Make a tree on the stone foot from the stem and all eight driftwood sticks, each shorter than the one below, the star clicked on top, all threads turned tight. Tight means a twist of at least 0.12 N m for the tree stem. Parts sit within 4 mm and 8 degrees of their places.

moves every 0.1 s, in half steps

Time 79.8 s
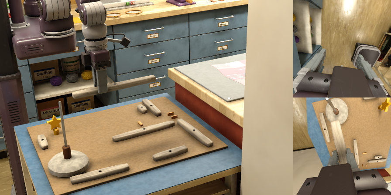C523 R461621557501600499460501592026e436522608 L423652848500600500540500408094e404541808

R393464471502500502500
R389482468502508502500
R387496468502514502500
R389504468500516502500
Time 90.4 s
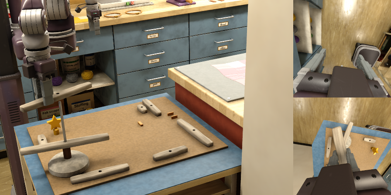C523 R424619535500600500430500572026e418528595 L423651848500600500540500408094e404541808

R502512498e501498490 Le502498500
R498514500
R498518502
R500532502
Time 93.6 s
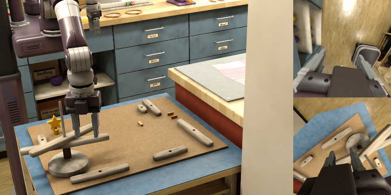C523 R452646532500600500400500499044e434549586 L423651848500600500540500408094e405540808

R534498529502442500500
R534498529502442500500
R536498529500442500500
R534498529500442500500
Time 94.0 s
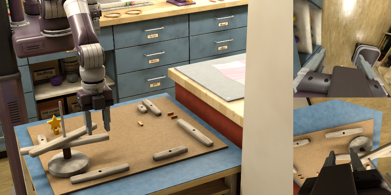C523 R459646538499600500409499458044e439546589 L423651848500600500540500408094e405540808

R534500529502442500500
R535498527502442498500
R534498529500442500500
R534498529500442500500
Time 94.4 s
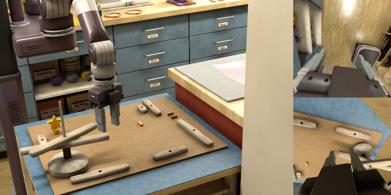C523 R467646544499600500435499424044e443544592 L423651848500600500540500408094e405540808

R534498529500442500500
R534500529502442500500
R533498527500442500500
R533498527500442500500
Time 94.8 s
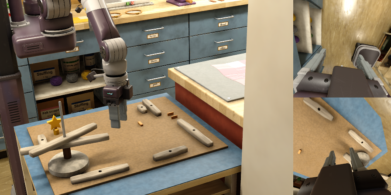C523 R474646550500600500472499404044e447543595 L423652848500600500540500408094e405540808

R533498527500444500500
R534498529502444500500
R534498529502442500500
R534500529500442500500
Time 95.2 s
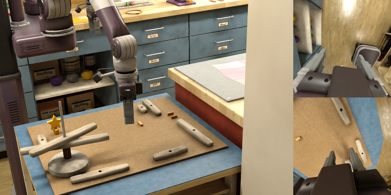C523 R481646556499600500513500401044e452542598 L423652848500600500540500408094e405540808

R536500529500442500500
R536502529500442500500
R538504530500442498500
R540506532500442498500
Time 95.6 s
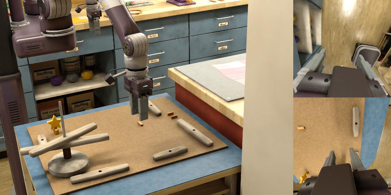C523 R490647562500600500553500415044e456543602 L423652848500600500540500408094e405540808

R542506534502442500500
R543510536500442500500
R545512537500442500500
R547516539500444500500
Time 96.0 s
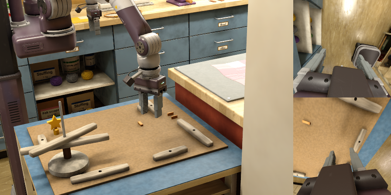C523 R499649569499600500583500444044e462545605 L423652848500600500540500408094e405540808

R551518542500444500500
R556522544500444498500
R558526549500442498500
R558528549500442500500
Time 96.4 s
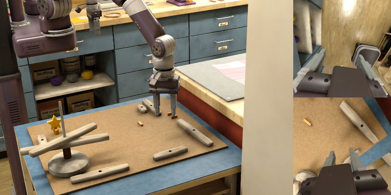C523 R511654579500600500599500483044e469550610 L423652848500600500540500408094e405540808

R560528549500442500500
R562528549500444498500
R562528549500444498500
R556526546500446498500
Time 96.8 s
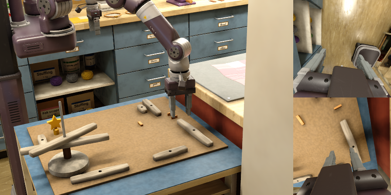C523 R524661589500600499597500524044e477558616 L423652848500600500540500408094e404540808

R549524541500452500500
R535516527500468500500
R516506512500486498500
hold
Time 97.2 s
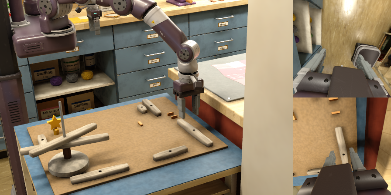C523 R531664594500600500590500543044e481565620 L423652848500600500540500408094e404540808

R498496500500500498500
hold
R498514502
R495540503
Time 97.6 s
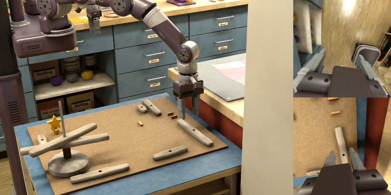C523 R530666594500600500590500543044e481566620 L423652849500600500540500408094e404540808

R495558503
R498560502
R498546502
R498524502
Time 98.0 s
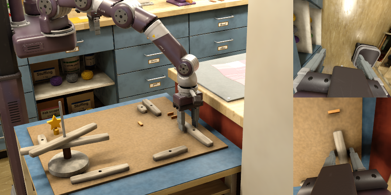C523 R530677595500600500590500543044e481576620 L423652848500600500540500408094e404540808

R500506500
R498500500
hold
hold
R498498500500500500460
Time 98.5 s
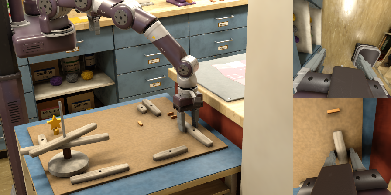C523 R530677595500600500590500543044e481577620 L423652848500600500540500408094e404540808

R498498500500500500460
R498498500500500500461
hold
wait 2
R498470500
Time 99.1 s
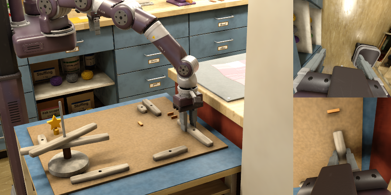C523 R530677595500600500590500543026e481577620 L423652848500600500540500408094e404540808

R492440497
R468422483500504500500
R439422471502510500500
R419430460502514500500
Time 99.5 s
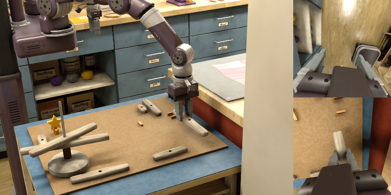C523 R524664592501600500592499540026e478561618 L423652849500600500540500408094e404540808

R407442455502516502500
R404448452500518502500
R404448452500518502500
R402448452500518502500
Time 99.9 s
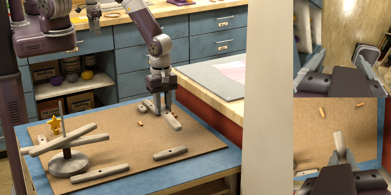C523 R506653582501600500596499528026e467545612 L423652848500600500540500408094e404540808

R402450452500520502500
R404450452500522502500
R404448452502522502500
R404448452502522502500
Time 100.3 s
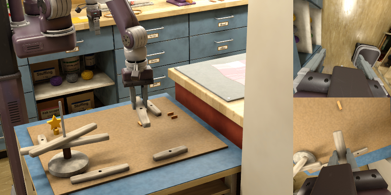C523 R486643573501600500599499514026e455534608 L423652848500600500540500408094e404540808

R402450452500522502500
R402450452500524502500
R402448452500524502500
R404448452500524502500
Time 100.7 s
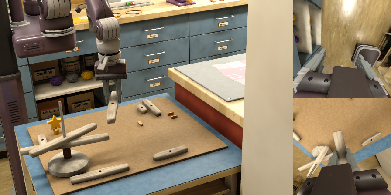C523 R467633563500600500600500498026e442526605 L423652848500600500540500408094e405540808

R404448452500524502500
R404450452500524500500
R407452455500522500500
R422458463500520502500
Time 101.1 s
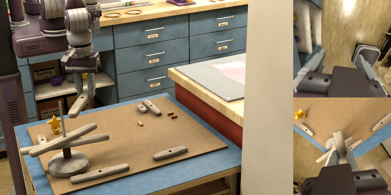C523 R448623554501600500598499481026e430521604 L423652848500600500540500408094e405540808

R441468472500514502500
R468484483500508502500
R489494494
R498498500
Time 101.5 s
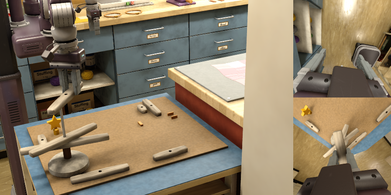C523 R440619550500600500597500474026e426519603 L423652848500600500540500408094e405540808

hold
R496498499
R483498504
R471498508
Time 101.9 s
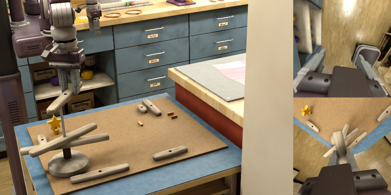C523 R439619550500600500597500474026e426519603 L423652848500600500540500408094e405540808

R470500510
R477502507
R487508504
R496512501
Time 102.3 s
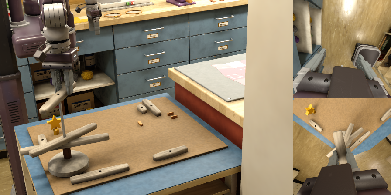C523 R434619552500600500597500474026e423518604 L423652848500600500540500408094e405540808

R500514500
R500518500
R500530500
R500544500
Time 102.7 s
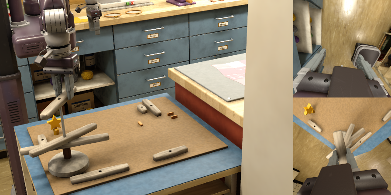C523 R434624552500600500597500474026e424521602 L423652848500600500540500408094e405540808

R500564500
R500580500
R500586500
R498582500
